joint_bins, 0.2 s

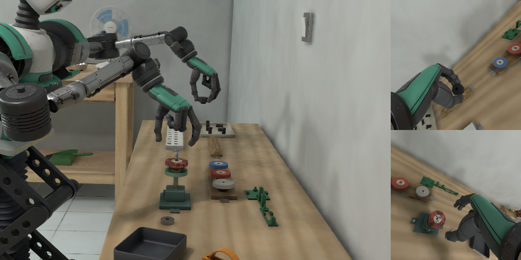R joints 75 50 -60 122 -132 94 -114, 504 -145 970, 0 0 -100, 100 -9 0, 69, tips 15 4 125, 24 89 125, 6 89 126, -10 40 66, -21 39 60. L joints 86 83 -68 116 73 -68 35, 508 340 997, 0 0 -100, -100 1 0, 27, tips 15 -23 124, 23 -65 126, 7 -66 126, -10 -43 56, -22 -42 51. Torso joints 223. Base. Camera 733 -1433 1282, -14 97 -22, 99 15 4

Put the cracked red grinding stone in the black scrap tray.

122 119 117 126 114 124 137 185 128 128 128 128 128 128 128 128 128 128 128 128 128 128 128 128 128 128 129 128 127 129 31 128 128 128 128 128 128 128 128 128 128 128 128 128 128 128 128 128 128 128
